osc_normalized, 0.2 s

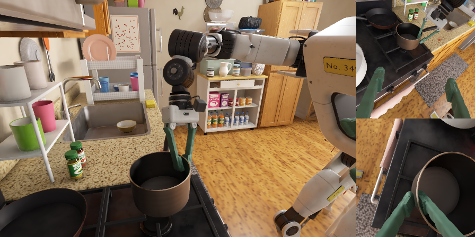R 688 33 1051, 6 41 -91, 89 39 23, 4. L 493 279 1226, 47 -59 -66, -71 -70 11, 124. Camera 799 453 1371, -21 -90 -39, -97 23 1

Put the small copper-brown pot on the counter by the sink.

[0.004, -0.083, 0.022, 0.000, -0.007, -0.014, 1.00, 0.000, 0.000, 0.000, 0.000, 0.000, 0.000, -1.00]
